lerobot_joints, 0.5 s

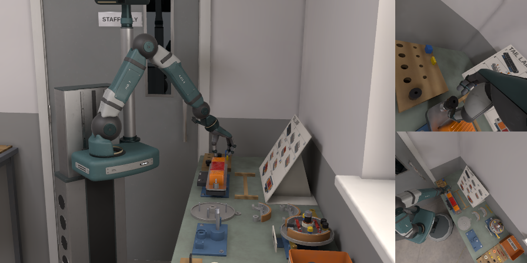R joints -75 22 122 0 0, 178 499 79, 0 0 -100, 26 96 -1, 46, tips 15 16 125, 24 78 126, 6 77 125. Torso joints 644. Base. Camera 1561 -792 627, -75 62 -23, 64 77 1
{"j1.pos": -74.9, "j2.pos": 21.6, "j3.pos": 122.1, "j4.pos": -0.4, "j5.pos": 0.3, "grip.pos": 48, "thumb_x.pos": 14.8, "thumb_y.pos": 16.4, "thumb_z.pos": 124.7, "index_x.pos": 24.0, "index_y.pos": 77.7, "index_z.pos": 125.6, "middle_x.pos": 6.3, "middle_y.pos": 77.3, "middle_z.pos": 125.3, "t1.pos": 644.5, "forward.pos": 0.0, "left.pos": 0.0, "turn_left.pos": 0.0}

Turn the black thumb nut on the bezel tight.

{"j1.pos": -77.3, "j2.pos": 25.0, "j3.pos": 116.4, "j4.pos": 2.0, "j5.pos": 0.2, "grip.pos": 39, "thumb_x.pos": 15.9, "thumb_y.pos": 17.0, "thumb_z.pos": 123.8, "index_x.pos": 24.0, "index_y.pos": 78.0, "index_z.pos": 125.6, "middle_x.pos": 6.3, "middle_y.pos": 78.1, "middle_z.pos": 125.2, "t1.pos": 644.5, "forward.pos": 0.0, "left.pos": 0.0, "turn_left.pos": 0.0}
